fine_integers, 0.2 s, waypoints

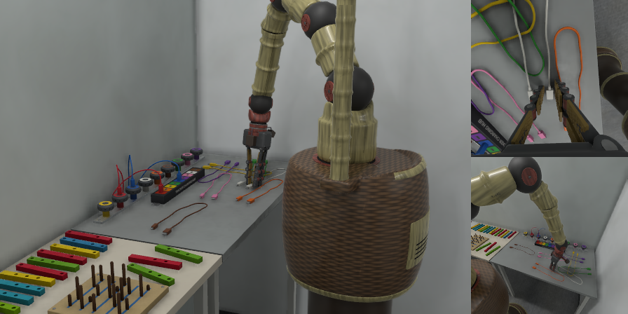R 491 -279 25, 1 15 -99, -100 9 0, 24. Base. Camera -596 1581 734, 51 -81 -28, -85 -53 0
49135,-27885,2502,-20407,22320,1599,2379,0,0,0

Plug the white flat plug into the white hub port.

49062,-27817,2407,-20543,22664,1116,2379,0,-1,-1
